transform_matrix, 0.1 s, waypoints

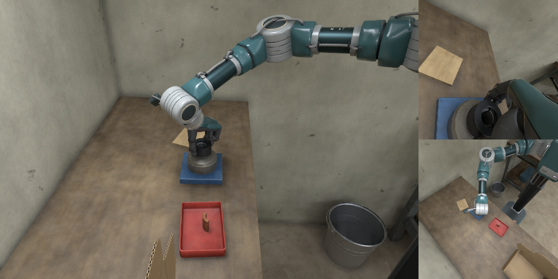R 551 -256 951, 0 0 -100, -58 -82 0, 57, tips 16 10 125, 24 83 126, 6 82 126, -10 43 56, -22 42 51. Base. Camera 521 442 1486, 1 -81 -59, -100 -2 1
matrix: 0.817 -0.577 -0.002 0.551 -0.577 -0.817 0.000 -0.256 -0.002 0.001 -1.000 0.951; gripper: 0.057; thumb: 0.016 0.010 0.125; index: 0.024 0.083 0.126; middle: 0.006 0.082 0.126; ring: -0.010 0.043 0.056; little: -0.022 0.042 0.051
base: 0.000 0.000 0.000

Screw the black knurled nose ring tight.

matrix: 0.973 0.229 -0.006 0.551 0.229 -0.973 -0.001 -0.257 -0.006 0.000 -1.000 0.951; gripper: 0.064; thumb: 0.015 0.008 0.125; index: 0.024 0.086 0.126; middle: 0.006 0.085 0.126; ring: -0.010 0.041 0.062; little: -0.021 0.040 0.056
